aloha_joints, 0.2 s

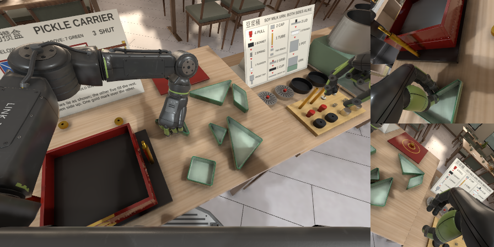R joints 84 95 -60 121 100 -74 6, 370 -374 218, -1 0 -100, 93 38 -1, 29, tips 15 25 124, 24 69 126, 6 68 125, -10 40 66, -21 39 60. L joints 90 12 -103 81 114 -97 -135, 409 47 23, 11 -6 -99, 91 -39 13, 0, tips 15 -41 124, 24 -55 125, 7 -55 125, -10 -40 62, -21 -40 56. Torso joints 362. Base. Head 0 55. Camera 94 -3 499, 57 0 -82, 0 -100 0
[1.577, 0.206, -1.805, 1.419, 1.986, -1.701, -2.355, 0.00, 0.015, -0.041, 0.124, 0.024, -0.055, 0.125, 0.007, -0.055, 0.125, -0.010, -0.040, 0.062, -0.021, -0.040, 0.056, 1.459, 1.663, -1.041, 2.109, 1.744, -1.287, 0.100, 0.30, 0.015, 0.025, 0.124, 0.024, 0.069, 0.126, 0.006, 0.068, 0.125, -0.010, 0.040, 0.066, -0.021, 0.039, 0.060, 0.362, 0.000, 0.000, 0.000, 0.000, 0.961]

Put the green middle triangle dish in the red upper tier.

[1.579, 0.207, -1.804, 1.422, 1.987, -1.702, -2.354, 0.00, 0.017, -0.058, 0.118, 0.022, -0.046, 0.122, 0.006, -0.048, 0.122, -0.010, -0.040, 0.059, -0.021, -0.040, 0.055, 1.459, 1.663, -1.041, 2.109, 1.744, -1.287, 0.100, 0.30, 0.015, 0.025, 0.124, 0.024, 0.069, 0.125, 0.006, 0.068, 0.125, -0.010, 0.040, 0.065, -0.021, 0.040, 0.060, 0.362, 0.000, 0.000, 0.000, 0.000, 0.960]
